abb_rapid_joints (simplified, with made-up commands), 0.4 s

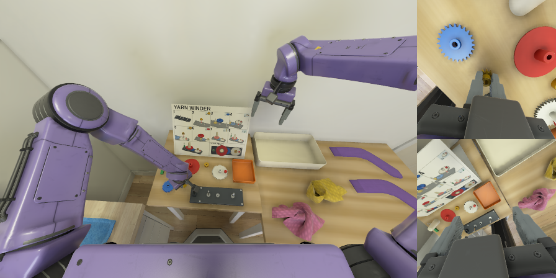R joints 150 27 29 94 116 87 -151, 521 -225 363, 0 0 -100, -42 -91 0, 94. L joints 117 7 26 119 70 36 -40, 383 129 35, 12 6 -99, 69 -73 4, 16. Torso joints 839. Base. Head 0 52. Camera 126 0 728, 62 0 -79, 0 -100 0
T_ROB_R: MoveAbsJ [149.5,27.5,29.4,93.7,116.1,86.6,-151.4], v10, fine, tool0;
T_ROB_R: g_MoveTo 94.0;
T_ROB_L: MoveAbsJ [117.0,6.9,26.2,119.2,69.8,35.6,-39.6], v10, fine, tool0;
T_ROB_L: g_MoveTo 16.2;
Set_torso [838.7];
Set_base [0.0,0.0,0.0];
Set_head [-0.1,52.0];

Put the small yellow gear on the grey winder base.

T_ROB_R: MoveAbsJ [149.4,27.5,29.4,93.6,116.1,86.6,-151.5], v10, fine, tool0;
T_ROB_L: MoveAbsJ [122.8,3.8,38.6,121.0,85.0,47.1,-40.5], v200, fine, tool0;
T_ROB_L: g_MoveTo 0.4;
